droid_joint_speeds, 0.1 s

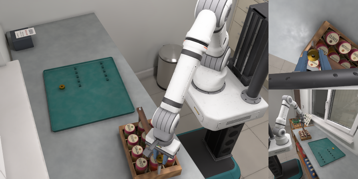R joints -40 28 108 0 44 3, 444 328 160, 0 0 -100, 61 -79 0, 27. Torso joints 537. Base. Camera 714 812 1071, -23 -66 -71, -95 32 0

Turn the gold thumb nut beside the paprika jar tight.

[0.00, 0.00, 0.00, -0.01, 0.01, 2.09, 0.84, 0.000, 0.000, 0.000, 0.00]
